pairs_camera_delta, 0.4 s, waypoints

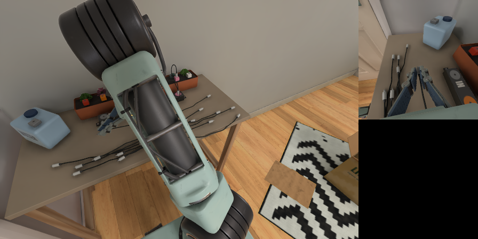R -307 41 648, -73 62 30, -46 -76 46, 11. Base. Camera 1348, 0 -70 -71

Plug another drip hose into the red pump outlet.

position x=+19 y=-58 z=-53 rotation rx=+23.9 ry=+5.1 rz=-7.8 grip=-11 | base forward=+0 left=+0 turn_left=+0.0
